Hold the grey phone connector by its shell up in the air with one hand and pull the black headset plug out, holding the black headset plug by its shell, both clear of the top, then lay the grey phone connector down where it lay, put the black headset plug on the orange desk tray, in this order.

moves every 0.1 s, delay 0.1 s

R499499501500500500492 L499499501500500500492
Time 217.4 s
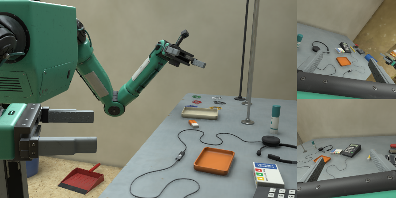C513 R479537361597507521521504402110e347570381 L538527521537507407416460464110e460589602

R502501506499498501500 L498501496501502499500
R506505513497496503489 L497505489503504498484
R512511523495492505500 L496510480506508496500
R517516532494489507492 L494514471508511495491
R520518539493487508500 L493517466510513494500
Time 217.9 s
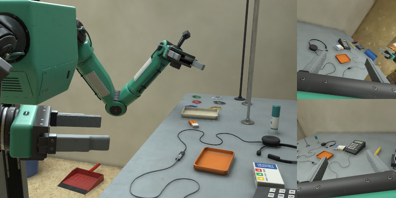C513 R484542370594515531531499405085e349566376 L537531513527513405410467470085e464588601

R521519542492486509492 L492518463510514494492
R521520543492486509500 L492518463511515494500e524492483
R521520542492486509492 L492518463511515493492
R521520542492485509500 L492518463511515493500
R521520543492485509492 L492519463511515493492
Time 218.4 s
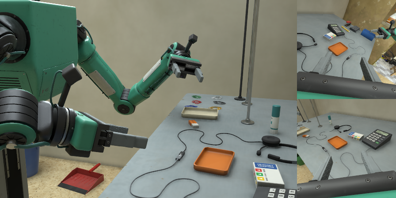C513 R496553392579535550555493417069e362553359 L533541493504530405402483490069e477583592

R520518539493487508500 L493516467510513494500
R516515533494489507500e541458469 L493513472508511495500
R514513530495490506500e542454472 L493512476507510496500
R512511526495491506491e540466480 L494511479507509496491
R510510521495493505500e533497493 L496509481506508496500
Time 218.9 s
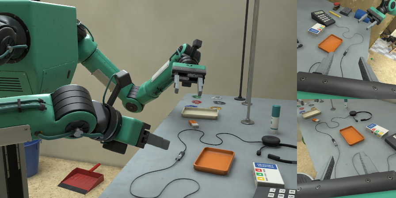C513 R505562409562551560572493431052e384533344 L530549477488545411401491509052e487578583

R509509519496493504500e528527505 L496508483505507496500
R509509521497493504500e528541511 L495508483505506497500
R512510524496492505492e536544515 L495510480506508497492
R516515533494489507500e550544518 L494514473508511495500
R520518539492487508492e560538521 L493517467510513494492
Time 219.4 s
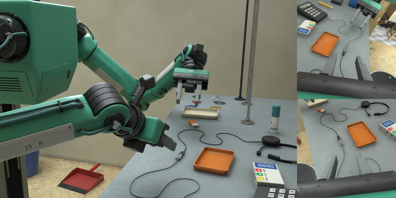C513 R511569421547561564582495443044e402551349 L528555466478556420403496524044e493573573

R520518539492487508500 L493517467510513494500
R516515533493489507500 L493514472508511495500
R510510524495492505500 L494510481506508496500
R506505515497496503500 L496505489504505497500
R502502507499498501500 L498501495
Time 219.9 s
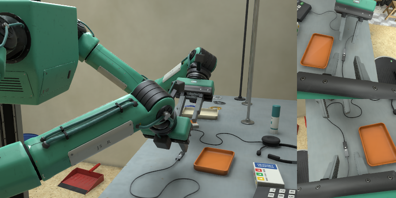C513 R519576436529572563591500459036e424561359 L526562452470568433409499541036e500567561

hold
R499499501500500500500
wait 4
R499498502 L499499502
L499498502
L499498502
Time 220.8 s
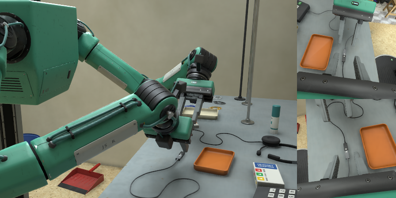C513 R519576437528572563591500459036e425561359 L525562452470568433409500541036e500566560

hold
hold
R500506505500499500497
R502514509500498500494
R503516510
R503513508
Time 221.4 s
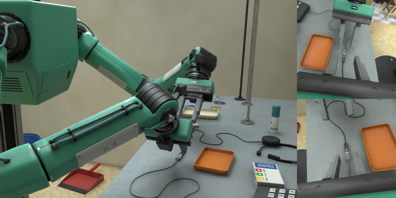C513 R520580439527572564592500461030e426564361 L525562452470568433409500541036e500566560

R501510506
R500506504
R500502502
hold
hold
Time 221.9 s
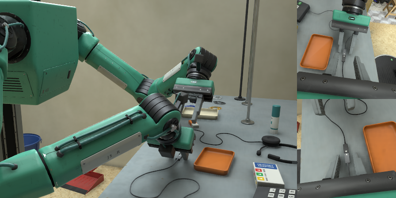C513 R521584441527572564592500461030e426565362 L525562452470568433409500541036e500566560

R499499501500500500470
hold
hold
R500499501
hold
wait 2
